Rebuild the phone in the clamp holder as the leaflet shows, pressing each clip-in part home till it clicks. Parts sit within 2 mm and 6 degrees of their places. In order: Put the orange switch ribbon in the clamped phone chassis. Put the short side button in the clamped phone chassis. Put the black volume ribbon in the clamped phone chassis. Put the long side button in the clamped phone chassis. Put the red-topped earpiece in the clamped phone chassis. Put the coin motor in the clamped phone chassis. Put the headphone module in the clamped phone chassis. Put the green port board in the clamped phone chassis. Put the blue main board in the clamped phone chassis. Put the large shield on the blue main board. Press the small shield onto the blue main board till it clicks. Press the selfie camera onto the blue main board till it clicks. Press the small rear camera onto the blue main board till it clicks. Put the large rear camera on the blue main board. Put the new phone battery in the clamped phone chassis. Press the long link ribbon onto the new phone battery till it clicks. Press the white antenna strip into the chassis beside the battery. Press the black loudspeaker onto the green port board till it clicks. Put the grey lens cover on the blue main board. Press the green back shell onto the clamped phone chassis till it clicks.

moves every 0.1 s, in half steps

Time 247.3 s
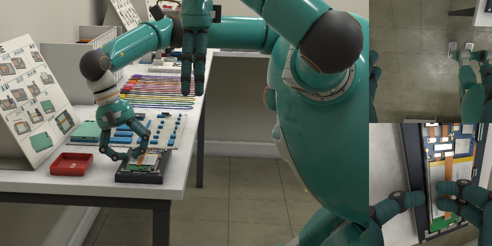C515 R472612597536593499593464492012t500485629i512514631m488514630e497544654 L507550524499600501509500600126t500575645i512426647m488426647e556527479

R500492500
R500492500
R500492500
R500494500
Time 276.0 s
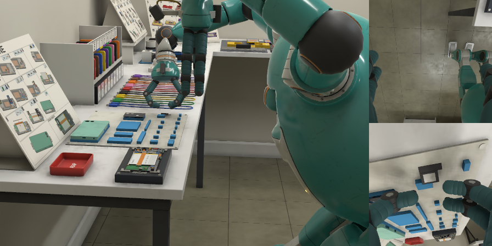C515 R487611717499589454598492482028t500477630i512522631m488522631e557534750 L507550524499600501509500600126t500575645i512426647m488426647e556527479

R500514500
R500510500
hold
hold
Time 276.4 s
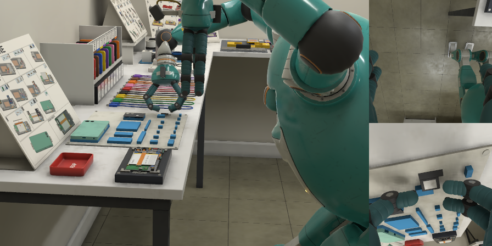C515 R487614717499589454598492482028t500477630i512522631m488522631e556535750 L507550524499600501509500600126t500575645i512426647m488426647e556527479

hold
R499502498
R500504496
R500506496502498499500
R500506496
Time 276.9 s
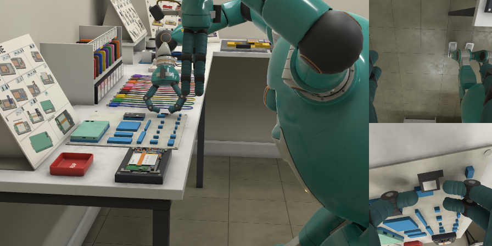C515 R487614716500589455598491483028t500477630i512522631m488522631e556535749 L507550524499600501509500600126t500575645i512426647m488426647e556527479

R501506497
R500506500
hold
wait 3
R502500499
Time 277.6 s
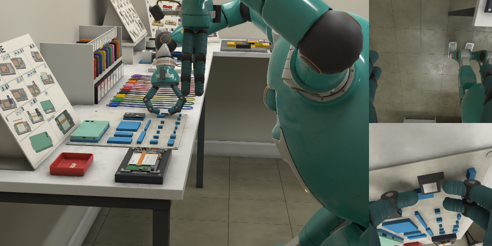C515 R487615716500589455598491483028t500477630i512522631m488522631e555535749 L507550524499600501509500600126t500575645i512426647m488426647e556527479

hold
R500500500
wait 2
Rt500505500i500495500m500496500
Rm500495500
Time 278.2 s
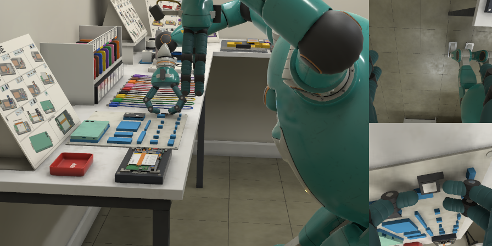C515 R487615716500589455598491483026t500478630i512521631m488521631e555535749 L507550524499600501509500600126t500575645i512426647m488426647e556527479

Rt500505500i500495500m500495500
Rt500503500i500495500m500495500
Rt500502500i500495500m500495500
Rt500497500i500499500m500495500
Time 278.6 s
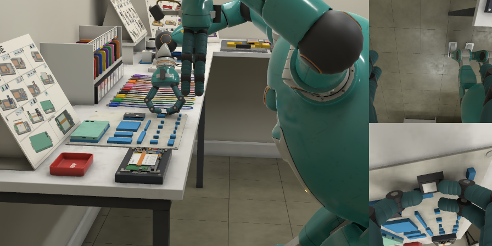C515 R487615716500589455598491483017t500482630i512517631m488516631e555535749 L507549524499600501509500600126t500575645i512426647m488426647e556527479

Ri500500499m500495500
Rm500495500
Rm500495500
Rm500495500
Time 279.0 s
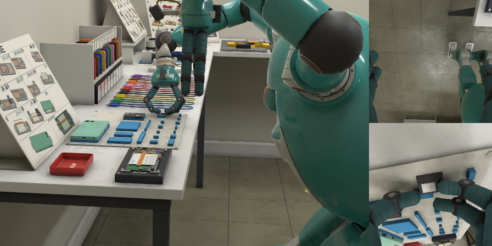C515 R487615716500589455598491483017t500479630i512516631m488510631e555535749 L507550524499600501509500600126t500575645i512426647m488426647e556527479

Rm500495500
Rt500504499i500498499m500499499
Rt500506498i500497499m500500499
Rt500507500i500495500m500498500
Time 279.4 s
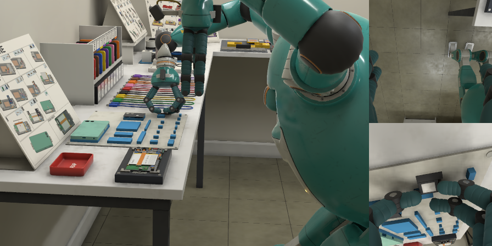C515 R487615716500589455598491483012t500481629i512516630m488506630e555535749 L507550524499600501509500600126t500575645i512426647m488426647e556527479

Rt500502500i500499500m500499500
Rt500503498i500497498m500498499
Rm500499499
Rt500504498i500495498m500498499
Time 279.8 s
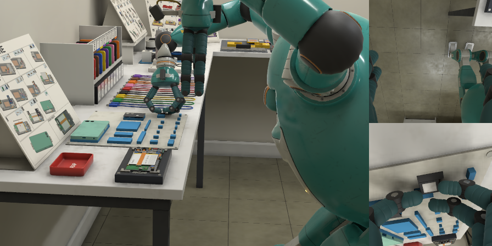C515 R487615716500589455598491483011t500482630i512517631m488504630e555535749 L507550524499600501509500600126t500575645i512426647m488426647e556527479

hold
hold
R500498500
R500496500
R500492500
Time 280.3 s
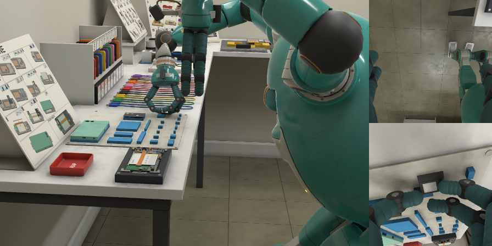C515 R487615716500589455598491483010t500483630i512517631m488503629e556535749 L507550524499600501509500600126t500575645i512426647m488426647e556527479

R500488500
R500486500
R500486500
R500490500
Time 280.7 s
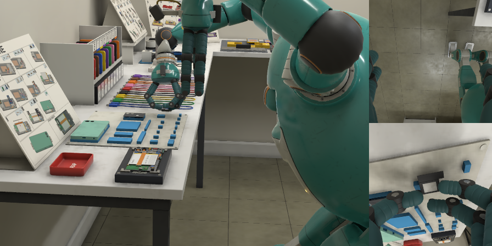C515 R488612716500589455598491483010t500483630i512517632m488503629e556534750 L507550524499600501509500600126t500575645i512426647m488426647e556527479

hold
hold
hold
R499496498
R499488498
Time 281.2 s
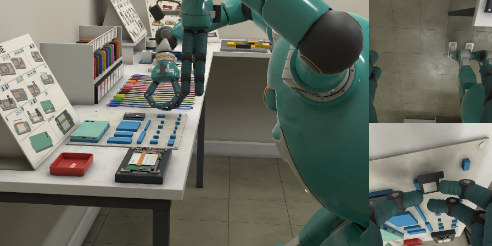C515 R487611716500589455598491483010t500483630i512517632m488503629e557534750 L507550524499600501509500600126t500575645i512426647m488426647e556527479

R500482491
R499478478502500499500
R497474460504500500500
R493472439506500499500
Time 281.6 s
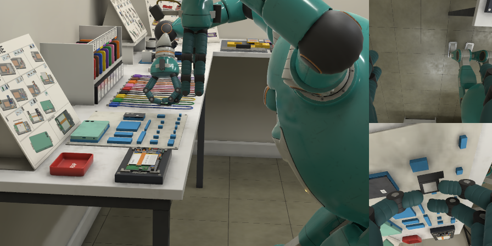C515 R487606710500590457598492483010t500483630i512517632m488503629e557533749 L507549524499600500509500600126t500575645i512426647m488426647e556527479

R491480416508500498500e471490489
R490494399510500498500e455488484
R489498392511500499500
R489500392509500500500
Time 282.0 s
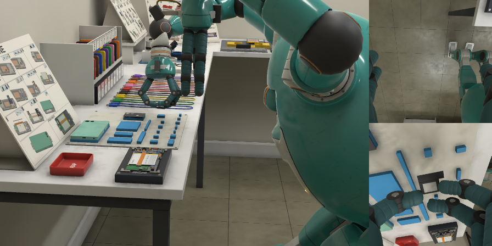C515 R485604691501593463598492482010t500483630i512517632m488503629e547531746 L507550524499600500509500600126t500575645i512426647m488426647e556527479

R489500392509500500500
R491500392510500498500
R490498390510500498500
R489500392509500500500e417488435
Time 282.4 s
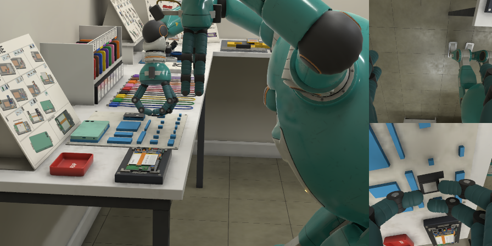C515 R482604664502596471598492481010t500483630i512517632m488503629e531531737 L507549524499600500509500600126t500575645i512426647m488426647e556527479

R491500392509500500500e420484427
R491500392511502499500e422486419
R489500392511502499500e427488410
R489500392509500500500
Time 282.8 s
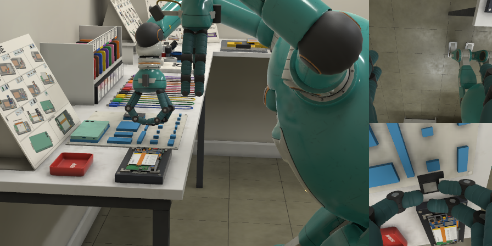C515 R480605643502597478598493480010t500483630i512517632m488503629e513528719 L507550524499600500509500600126t500575645i512426647m488426647e556527479

R489498392509500500500
R489498392511500499500
R489500392511500499500t500503500i500494497
R489500392509500500500
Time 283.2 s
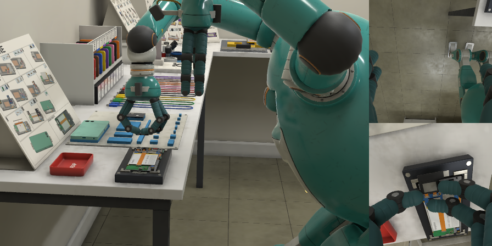C515 R478604620504599485598494480010t500483630i512517631m488503629e501527695 L507549524499600500509500600126t500575645i512426647m488426647e555527479

R489500392509500500500e476498379
R491500392511500499500
R490500390511500499500
R490504394509500500500
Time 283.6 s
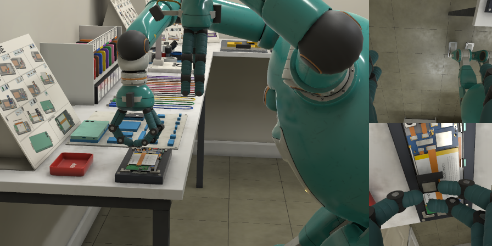C515 R475605593505600494598494479010t500483631i512516631m488503629e497529667 L507550524499600500509500600126t500575645i512426647m488426647e556527479

R492512411507500501500
R494520430507500501500
R496522453
R498520472
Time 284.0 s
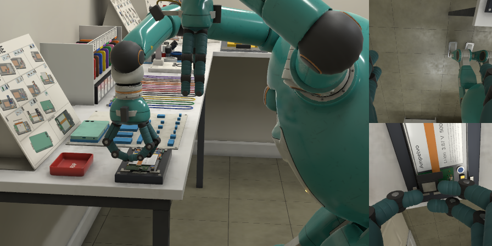C515 R474608580506600499598494479010t500483631i512516631m488503629e500535648 L507550524499600500509500600126t500575645i512426647m488426647e556527479

R499514487501498502500
R498510496
hold
Rt500504497i500495498
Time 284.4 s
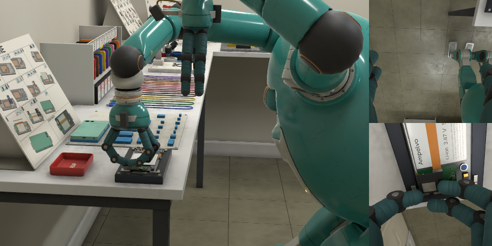C515 R473610579505600499598495480010t500483631i512516631m488503629e500537645 L507550524499600501509500600126t500575645i512426647m488426647e556527479

hold
hold
R500502500
R502504499
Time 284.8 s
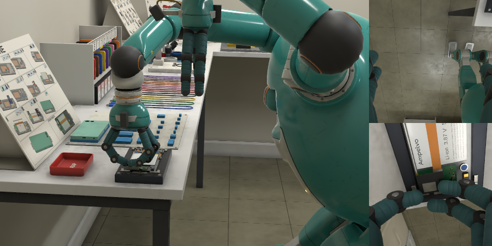C515 R473611579505600499598495480010t500483631i512517631m488503629e500536645 L507550524499600501509500600126t500575645i512426647m488426647e556527479

R502506499
R500506500
R500504500
R500504500
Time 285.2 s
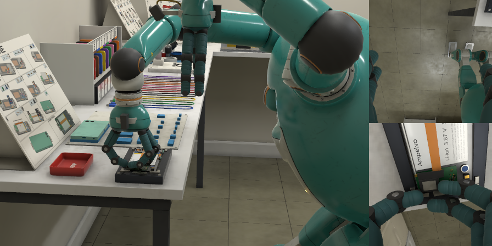C515 R474612579505600499598495480010t500483630i512516631m488503629e500537645 L507550524499600501509500600126t500575645i512426647m488426647e556527479

hold
hold
hold
R500500500500496500500
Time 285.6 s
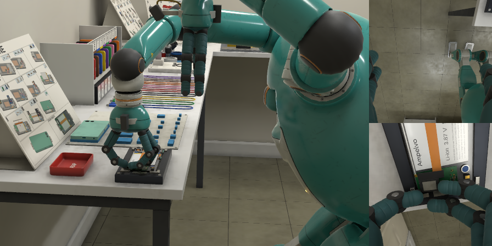C515 R474612579505600499598495480010t500483630i512516631m488503629e500537645 L507550524499600501509500600126t500575645i512426647m488426647e556527479

R500500500499494498500
hold
R500500500500498500500
hold
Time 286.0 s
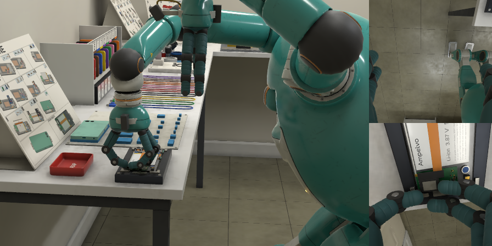C515 R474612579505600499598495483010t500483630i512516631m488503629e500538645 L507550524499600501509500600126t500575645i512426647m488426647e556527479

hold
Rt500502499i500497499
Rt500500501i500499500
Rt500498500i500502500m500502500
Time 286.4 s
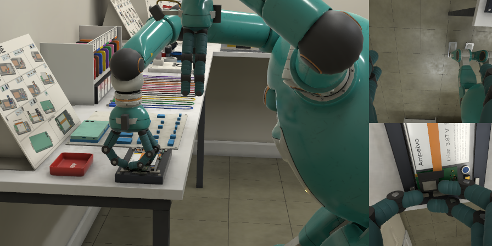C515 R474612579505600499598495483010t500483631i512517632m488503629e500538645 L507550524499600501509500600126t500575645i512426647m488426647e556527479

Rt500497500i500503500m500503500
Rt500495499i500505499m500507500
Rt500493499i500508499m500517501
Rt500496499i500504499m500516501
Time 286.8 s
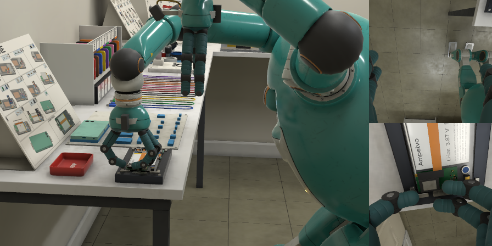C515 R474612579505600499598495483025t500477630i512523631m488514630e500538645 L507550524499600501509500600126t500575645i512426647m488426647e556527479

Rm500512501
Ri500499500
hold
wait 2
R500498500
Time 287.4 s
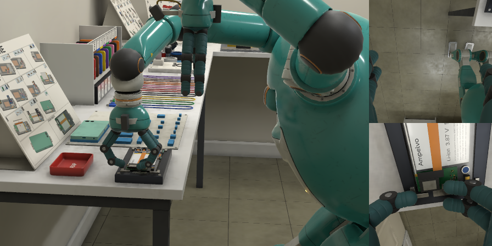C515 R474612579505600499598495483029t500476629i512522631m488522630e500538645 L507550524499600501509500600126t500575645i512426647m488426647e556527479

hold
R500496500
R500496500
R500494500
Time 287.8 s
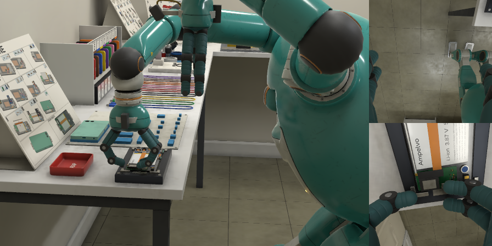C515 R474611579505600499598495483029t500476629i512522631m488522630e500537645 L507550524499600501509500600126t500575645i512426647m488426647e556527479

R500492500
R500492500
R500494500
hold
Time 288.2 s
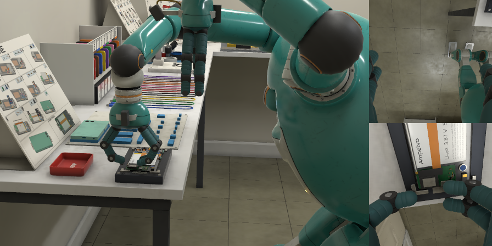C515 R474610579505600499598495483029t500476629i512522631m488522630e500536645 L507550524499600501509500600126t500575645i512426647m488426647e556527479

hold
R500500500
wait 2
R512500503498500492500
R526500508498500486500
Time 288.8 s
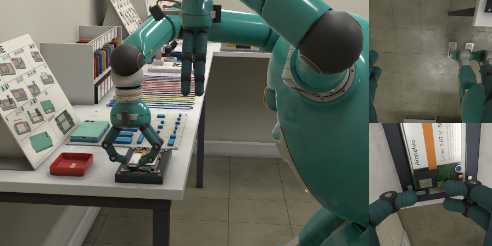C515 R476610579509600498598491483029t500476629i512522631m488522630e500537646 L507550524499600501509500600126t500575645i512426647m488426647e556527479

R528502509498500481500
R526504508496500482500
R516512506498500490500
R505518502
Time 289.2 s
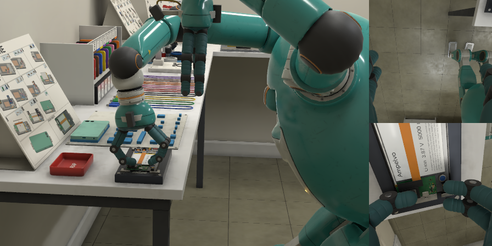C515 R480611581518598496597481483029t500476629i512522631m488522630e499539649 L507550524499600501509500600126t500575645i512426647m488426647e556527479

R502520499
R504522498
R504522500501500497500t500499503
R504522500t500498504
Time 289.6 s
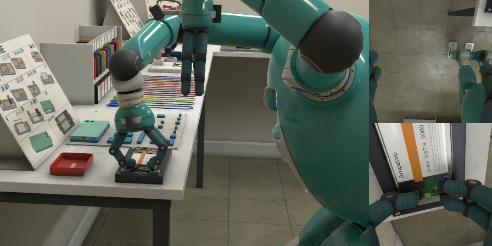C515 R479612581517598496597482483027t500478626i512522631m488522630e499539649 L507549524499600500509500600126t500575645i512426647m488426647e556527479

Rt500498505
Rt500497506
R508510498t500496506
R508500498t500496507
R506496499t500496506
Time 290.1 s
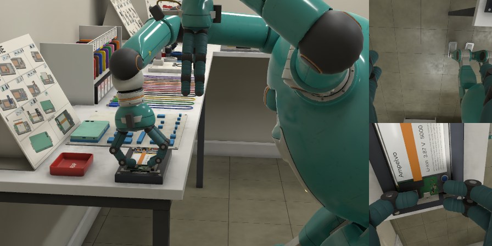C515 R480611581517598497597482483029t500477629i512522631m488522630e499539649 L507550524499600500509500600126t500575645i512426647m488426647e556527479

R504494500
R503496501
hold
Rt500499500
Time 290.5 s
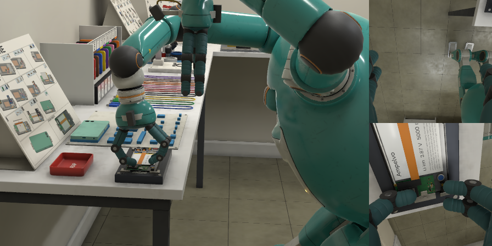C515 R480610581519598497597481483031t500474633i512522631m488522630e499538649 L507549524499600501509500600126t500575645i512426647m488426647e556527479

Rt500500499
Rt500496499i500504500m500504500
R499496498t500489499i500510500m500510500
R498488501t500492499i500509500
R498482510500504500500
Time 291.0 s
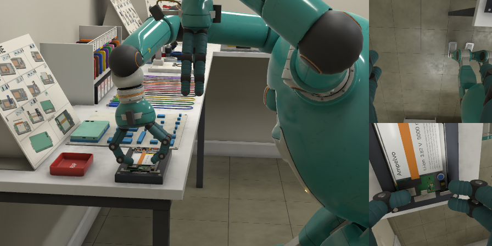C515 R480609581519598497597481483043t500468632i512528631m488528630e499538649 L507549524499600501509500600126t500575645i512426647m488426647e556527479

R498478523500508500500t500500498
R493480545501514502500
R490484569502522504500
R487492595502530504500
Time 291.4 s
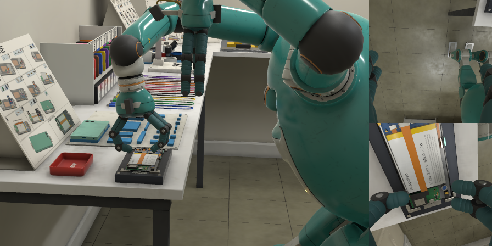C515 R479605590517599496595483473048t500466630i512532631m488532630e497533660 L507550524499600501509499600126t500575645i512426647m488426647e556527479

R485496613502536504500
R484500622502540504500e509470617
R484500622502540504500e516474610
R484498622504540503500e525476605
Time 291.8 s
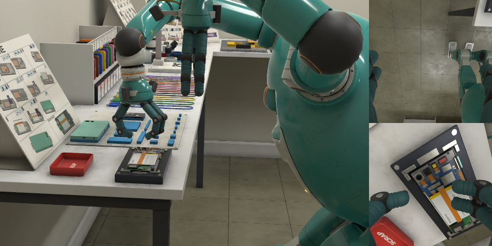C515 R476604616511599492583486446048t500466630i512532631m488532630e499527685 L507549524499600501509499600126t500575645i512426647m488426647e556527479

R483500623504540503500
R483500623504540503500
R484500620504540503500
R484500620505540502500
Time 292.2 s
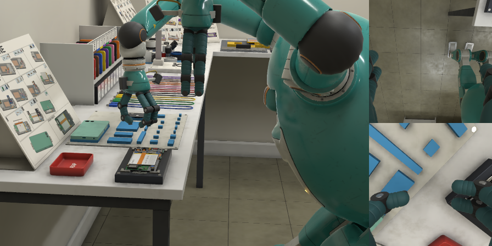C515 R472604643506599492563490423048t500466630i512532631m488532630e507524707 L507549524499600501509499600126t500575645i512426647m488426647e556527479

R484502620505540502500
R484502620505540502500
R484500620505540502500e549496561
R484498620505540502500e547496553
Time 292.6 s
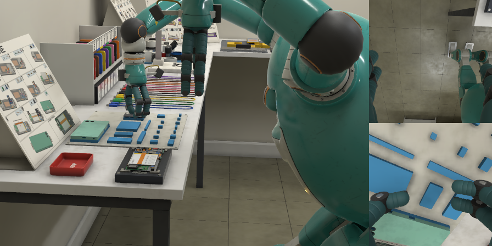C515 R469605669503600494537493407048t500466630i512532631m488532630e517524722 L507549524499600501509499600126t500575645i512426647m488426647e556527479

R484500620505540502500e544502548
R483514623506540499500e539508541
R483524619506538499500
R486526602505532502500
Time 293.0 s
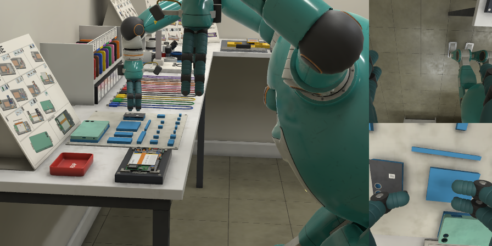C515 R465607696501600497507497400049t500466630i512532631m488532630e526525732 L507549524499600501509499600126t500575645i512426647m488426647e556527479

R491526579505526502500
R492522553503518501500
R495518531502510499500
R498512514
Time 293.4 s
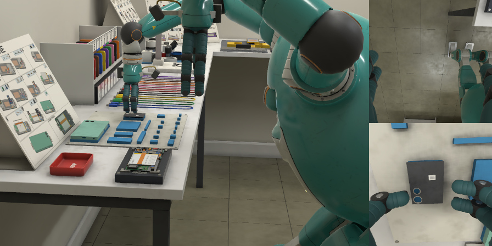C515 R464612709501600499493499400049t500466630i512532631m488532630e528528734 L507550524499600501509500600126t500575645i512426647m488426647e556527479

R500510504
hold
hold
hold
R499502498
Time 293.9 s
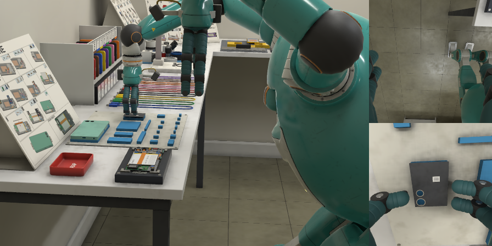C515 R464613710501600499493499400049t500466630i512532631m488532630e528529734 L507550524499600501509500600126t500575645i512426647m488426647e556527479

R500506500
R500510500498500501500
R500510500
R500508500
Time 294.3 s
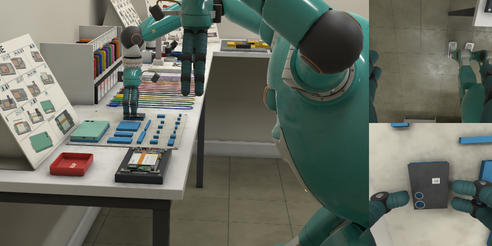C515 R463615709500600498493498400049t500466630i512532631m488532630e528530734 L507550524499600501509500600126t500575645i512426647m488426647e556527479

R500506500
R500504500
hold
hold
